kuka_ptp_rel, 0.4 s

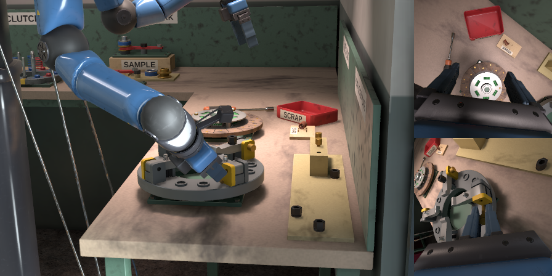R joints 53 -6 86 47 -96 104, 359 -327 89, 46 61 -65, 47 -79 -40, 15. L joints 17 10 108 6 -100 172, 528 331 248, 33 -1 -94, 13 -99 5, 94. Torso joints 845. Base. Camera 231 -1556 511, 9 96 -28, 99 -10 -2

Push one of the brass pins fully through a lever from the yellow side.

R: PTP_REL {A1 -1.45, A2 0.30, A3 -1.48, A4 1.85, A5 1.93, A6 0.06}
R: GRIP(0.0)
L: PTP_REL {A1 -0.20, A2 -0.17, A3 0.47, A4 -0.13, A5 -0.20, A6 0.17}
SET_base({forward 0.7, left 0.5, turn_left 0.08})
